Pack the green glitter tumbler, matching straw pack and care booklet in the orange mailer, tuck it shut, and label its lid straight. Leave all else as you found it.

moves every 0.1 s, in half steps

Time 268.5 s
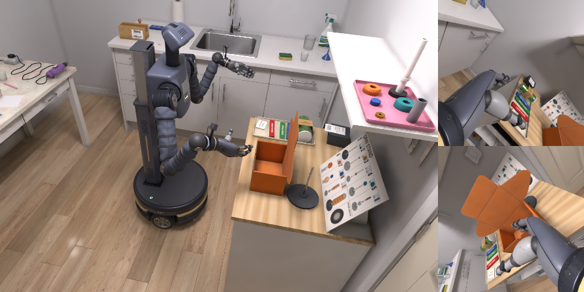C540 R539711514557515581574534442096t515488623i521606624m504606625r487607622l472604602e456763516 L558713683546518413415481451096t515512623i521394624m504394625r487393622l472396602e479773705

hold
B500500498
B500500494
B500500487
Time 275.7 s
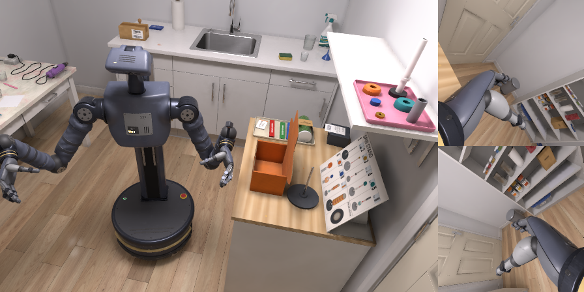C540 R342711432594515469466534413096t515488623i521606624m504606625r487607622l472604602e319763515 L510713464430518431429481568096t515512623i521394624m504394625r487393622l472396602e508773542

B500500575
B500500578
B500500581
B500500582
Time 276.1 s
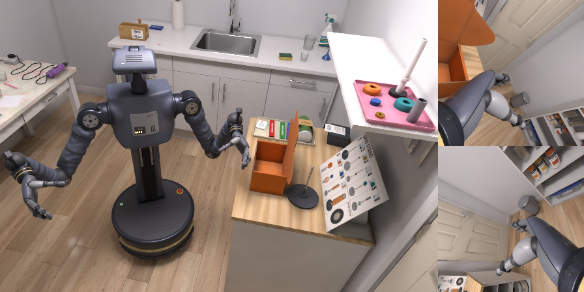C540 R375711418599515493488534407096t515488623i521606624m504606625r487607622l472604602e333763493 L531713489449518416415481548096t515512623i521394624m504394625r487393622l472396602e510773564

B500500583
B500500583
B500500583
B500500583
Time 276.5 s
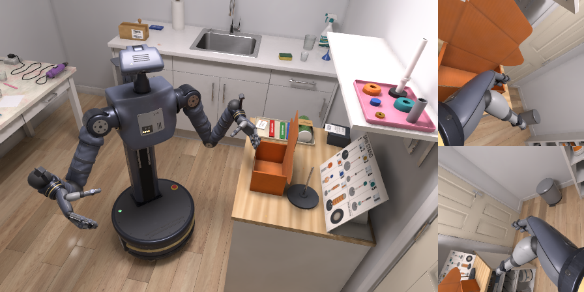C540 R413711412597515518512534407096t515488623i521606624m504606625r487607622l472604602e352763473 L545713520472518406405481525096t515512623i521394624m504394625r487393622l472396602e505773587

B500500582
B500500580
B500500577
B500500574
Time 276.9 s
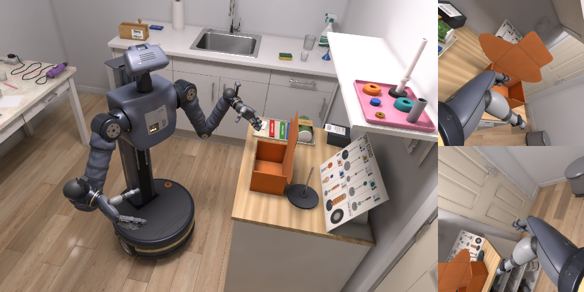C540 R449711415590515541534534412096t515488623i521606624m504606625r487607622l472604602e376763460 L551713552495518402402481501096t515512623i521394624m504394625r487393622l472396602e496773608

B500500571
B500500568
B500500564
B500500559
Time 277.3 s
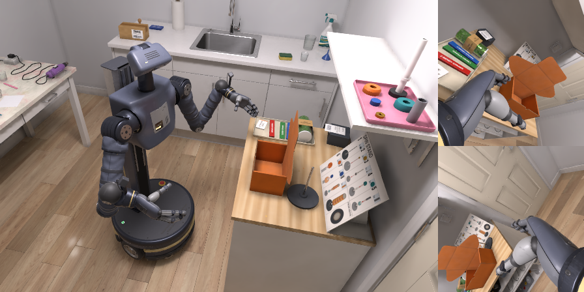C540 R478711424580515559552534421096t515488623i521606624m504606625r487607622l472604602e398763453 L550713579516518403404481481096t515512623i521394624m504394625r487393622l472396602e484773623

R498498500 B500500554
B500500549
B500500543
L500500498 B500500538
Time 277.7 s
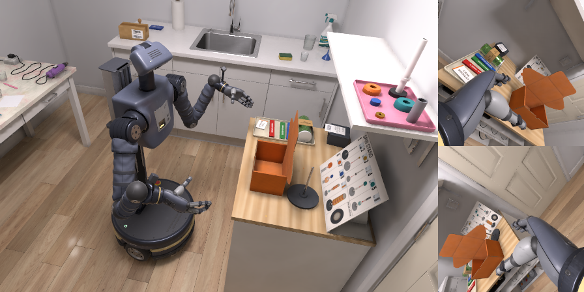C540 R497711434570515570562534430096t515488623i521606624m504606625r487607622l472604602e414763451 L546713598530518406408481467096t515512623i521394624m504394625r487393622l472396602e474773632

B500500532
B500500525
R498500498 B500500518
B500500512
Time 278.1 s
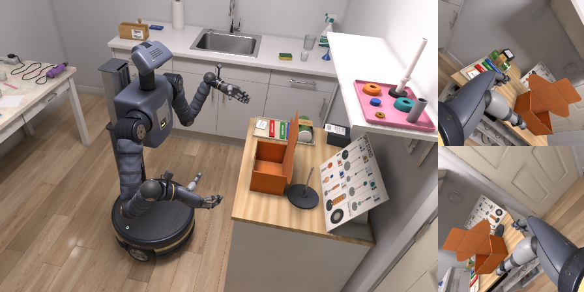C540 R506711440565515574567534434096t515488623i521606624m504606625r487607622l472604602e423763451 L543713607536518409410481461096t515512623i521394624m504394625r487393622l472396602e467773637

L500500498 B500500506
B506500502
B519500500
B534500499
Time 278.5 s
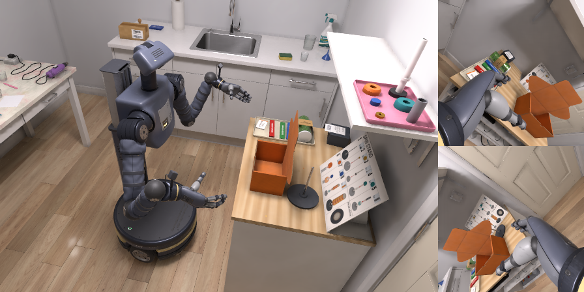C540 R511710439565515575568534435096t515488623i521606624m504606625r487607622l472604602e428763450 L547713606537517409410481460096t515512623i521394624m504394625r487393622l472396602e470773636

R508506498 L510504498 B545500499
B552500500
B552500500
B546500500
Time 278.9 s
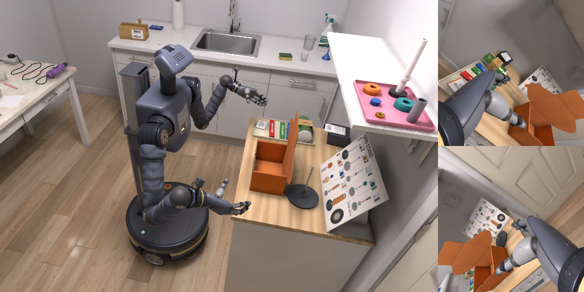C540 R533711433565515575568534435096t515488623i521606624m504606625r487607622l472604602e448763445 L570713600537518409410481460096t515512623i521394624m504394625r487393622l472396602e491773630

B535500500
B521500500
hold
hold
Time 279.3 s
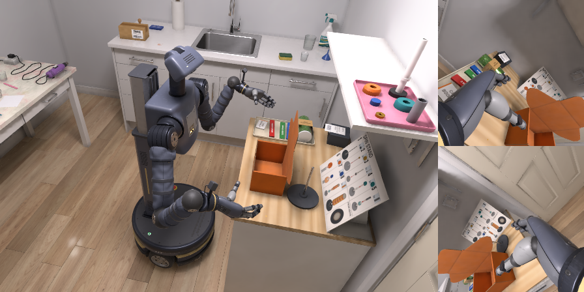C540 R541712431564515575568534435096t515488623i521606624m504606625r487607622l472604602e459763442 L577713598537518409410481460096t515512623i521394624m504394625r487393622l472396602e501773628

hold
hold
hold
hold
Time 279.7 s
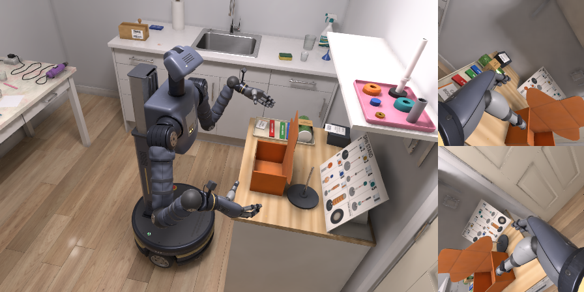C540 R540711431565515575568534435096t515488623i521606624m504606625r487607622l472604602e458763442 L577713598537518409410481460096t515512623i521394624m504394625r487393622l472396602e501773628

hold
hold
hold
R506500504490500494500 L524506503510506500500t500498501i500502501m500503500r500503500l500502501
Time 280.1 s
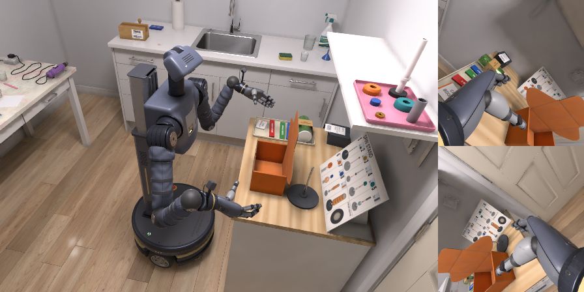C540 R540711431565515575568533434096t515488623i521606624m504606625r487607622l472604602e458763442 L577713598536518409410481460096t515512623i521394624m504394625r487393622l472396602e501773628

R510500508476498487500 L548512509522512499500t500491502i500505501
R516498512465498481500 L572520514534518499500t500498501i500502501m500502500
R518498514457498477500 L588524516542522499500
R520500515453498475500 L596526515544524499500
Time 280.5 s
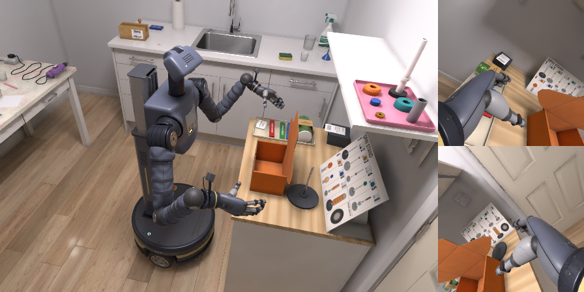C540 R544711434567526570572503430096t515488623i521606624m504606625r487607622l472604602e459765445 L593719601523543412405491471096t515509624i521397625m504396625r488396622l472398603e511765639

R520500515453498473500 L598526515544524499500
R520500515455498473500 L598526513546524499500e573432536
R520500515455498475500 L598526513546524497500
R520500515453500475500 L598526513546524497500
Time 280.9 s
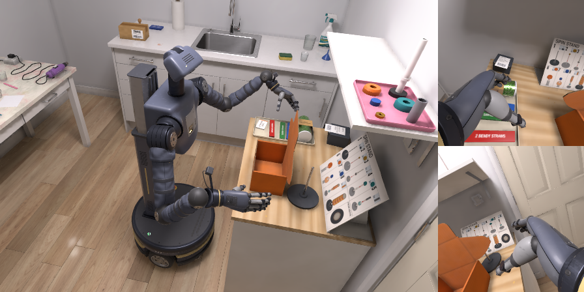C540 R549712437572536560570465437096t515488623i521606624m504606625r487607622l472604602e460769451 L615726605507570429401499489096t515509624i521397625m504396625r487396622l472398603e527750647

R518500518453498473500 L598528513546524497500
R518502518453498473500 L596528511546522497500
R520502515453498475500 L596528509546522497500
R520502515453498475500 L594530509544524497500
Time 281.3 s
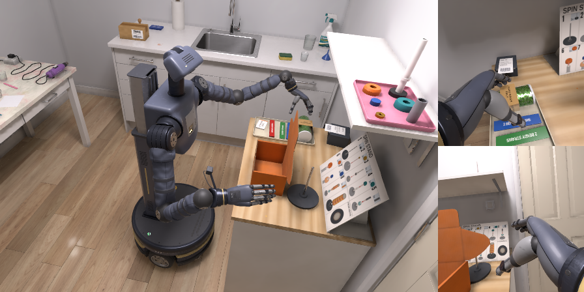C540 R554712440578541547560432458096t515488623i521606624m504606625r487607622l472604602e460771455 L636733609497590456400501508096t515509624i521397625m504396625r487396622l472398603e543734644

R518502516455498473500e507508522 L584534508540522497500
R518502516455498473500e509508522 L556538502528514497500
R520502515453498475500e508504514 L526538499514506498500
R518502518453498475500e510504510 L508524500
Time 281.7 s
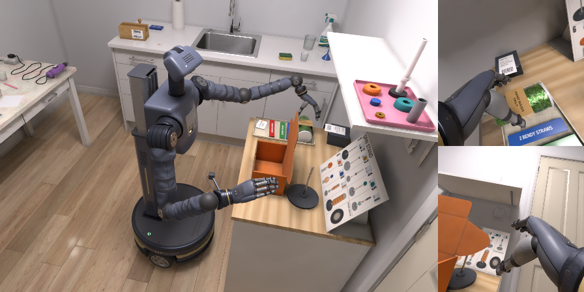C540 R558713443586539534545412486096t515488623i521606624m504606625r487607622l472604602e461773459 L646742610495596473401499517096t515509624i521397625m504396625r487396622l472398603e552726637

R516502516455498475500 L500510498
R514502512465498481500 L500500498
R510502508476498487500
R506502506486500492500
